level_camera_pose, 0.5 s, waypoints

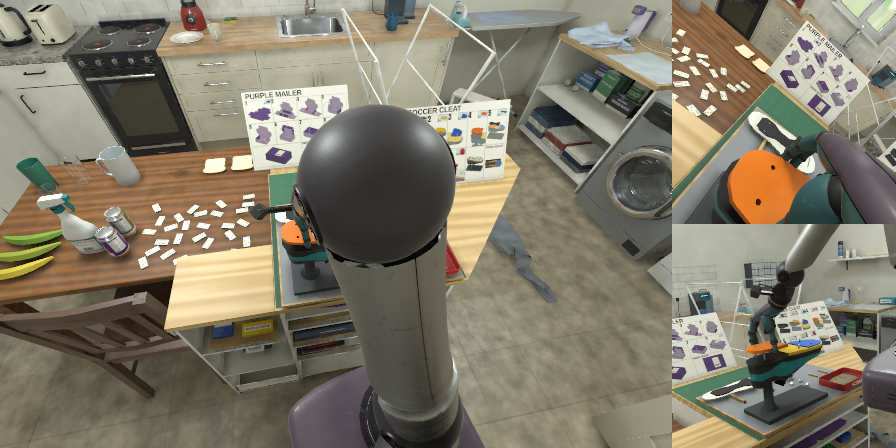R -78 589 495, 0 100 0, -20 0 98, 78, tips 15 -1 126, 23 92 126, 6 92 126, -10 42 56, -22 42 51. Base. Camera 828, 0 76 65, 100 0 0
R481647374500600500480500598078t500500500i500500500m500500500r500500500l500500500 B500500500

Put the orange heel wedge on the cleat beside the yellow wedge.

R481648374500600501481499598063t500516502i500493500m499491499
